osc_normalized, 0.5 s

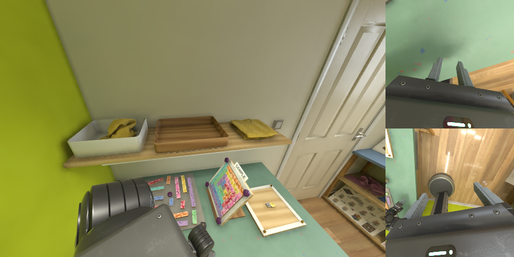R 451 -277 458, 1 0 -100, 0 -100 0, 110. L 250 239 69, 1 0 -100, 50 -87 1, 35. Base. Head 55 28. Camera 95 77 851, 51 72 -47, 82 -57 0

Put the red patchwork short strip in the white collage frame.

[-0.001, 0.004, 0.001, 0.000, 0.000, 0.000, -1.00, 0.002, -0.003, -0.004, 0.000, 0.000, 0.000, 0.37, 0.007, 0.000, 0.001, 0.000, 0.000]
